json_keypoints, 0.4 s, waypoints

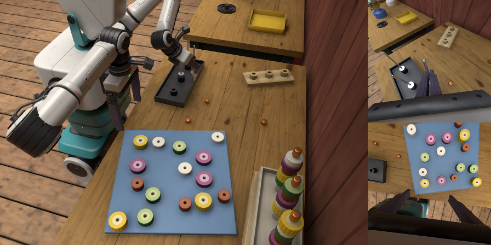R 262 -156 219, 0 0 -100, 0 -100 0, 128. L 383 246 143, 36 56 -75, 85 -53 1, 5. Base. Camera 617 -733 870, -19 65 -73, 96 28 0
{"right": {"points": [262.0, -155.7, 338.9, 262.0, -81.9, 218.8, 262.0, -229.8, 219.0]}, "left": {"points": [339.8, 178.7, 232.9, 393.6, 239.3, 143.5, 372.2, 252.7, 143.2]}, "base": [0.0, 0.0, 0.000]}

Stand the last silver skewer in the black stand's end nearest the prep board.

{"right": {"points": [261.7, -156.1, 338.8, 261.8, -82.1, 218.8, 261.7, -230.1, 218.8]}, "left": {"points": [270.6, 130.8, 221.8, 314.2, 198.1, 131.9, 295.9, 206.8, 131.8]}, "base": [-0.1, 0.1, 0.000]}
